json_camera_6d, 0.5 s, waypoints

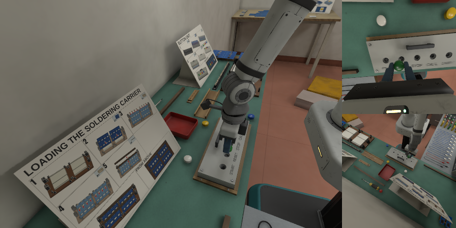R 192 107 623, 7 78 62, 44 -58 69, 28. Base. Camera 1370, -6 -79 -61
{"arm": {"position": [0.192, 0.107, 0.623], "rotation": [-0.898, -0.220, 0.382, 0.435, -0.581, 0.688], "gripper": 0.028}, "base": [0.000, 0.000, 0.000]}

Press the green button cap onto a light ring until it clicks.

{"arm": {"position": [0.171, 0.150, 0.601], "rotation": [-0.897, -0.221, 0.382, 0.436, -0.575, 0.692], "gripper": 0.018}, "base": [0.000, 0.000, 0.000]}
